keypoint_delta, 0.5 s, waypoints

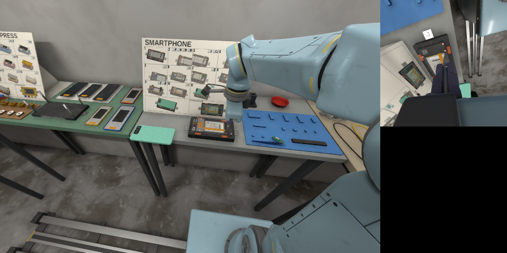R 134 326 353, 2 100 -1, -21 0 -98, 7. Base. Head 8 46. Camera 427, 0 72 70, 100 0 0

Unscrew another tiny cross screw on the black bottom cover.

R502506500500500492496500508 B500500500
